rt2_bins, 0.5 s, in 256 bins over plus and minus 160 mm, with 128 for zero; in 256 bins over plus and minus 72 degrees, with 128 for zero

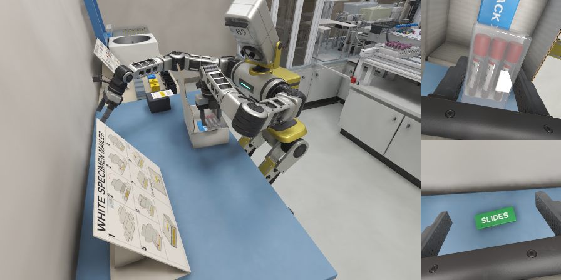R 728 -199 901, 67 5 -74, 7 -100 0, 110. L 310 59 892, 0 0 -100, -99 12 0, 57. Base. Camera 640 820 1399, -32 -74 -59, -91 41 -3

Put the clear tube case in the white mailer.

0 128 128 128 128 128 128 0 116 55 110 128 127 122 145 128 128 128
